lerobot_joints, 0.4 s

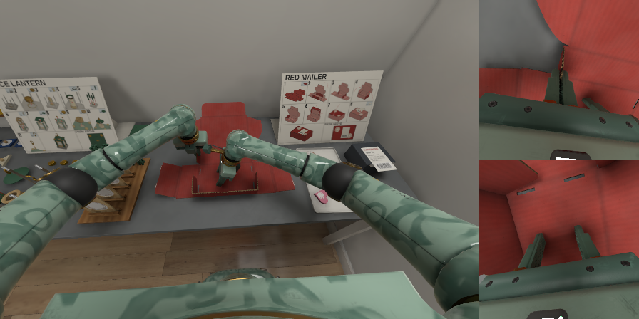R joints 61 8 -73 74 86 -81 -9, 486 60 18, 0 38 -92, 100 0 0, 51. L joints 64 24 -64 83 81 -105 83, 575 147 69, 21 1 -98, 1 -100 -1, 3. Torso joints 296. Base. Head -3 53. Camera 156 -4 572, 60 -3 -80, -5 -100 0
{"right_j1.pos": 60.8, "right_j2.pos": 8.4, "right_j3.pos": -73.3, "right_j4.pos": 74.2, "right_j5.pos": 86.2, "right_j6.pos": -81.5, "right_j7.pos": -8.5, "right_grip.pos": 46, "left_j1.pos": 64.0, "left_j2.pos": 24.5, "left_j3.pos": -64.1, "left_j4.pos": 82.6, "left_j5.pos": 80.7, "left_j6.pos": -105.2, "left_j7.pos": 83.1, "left_grip.pos": 2, "t1.pos": 295.5, "forward.pos": 0.0, "left.pos": 0.0, "turn_left.pos": 0.0, "pan.pos": -3.0, "tilt.pos": 53.3}

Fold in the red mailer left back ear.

{"right_j1.pos": 60.3, "right_j2.pos": 8.0, "right_j3.pos": -73.4, "right_j4.pos": 72.8, "right_j5.pos": 85.4, "right_j6.pos": -80.6, "right_j7.pos": -9.4, "right_grip.pos": 47, "left_j1.pos": 57.5, "left_j2.pos": 30.9, "left_j3.pos": -66.4, "left_j4.pos": 99.6, "left_j5.pos": 69.6, "left_j6.pos": -102.2, "left_j7.pos": 91.5, "left_grip.pos": 3, "t1.pos": 294.9, "forward.pos": -0.1, "left.pos": -0.1, "turn_left.pos": 0.0, "pan.pos": -3.0, "tilt.pos": 53.3}
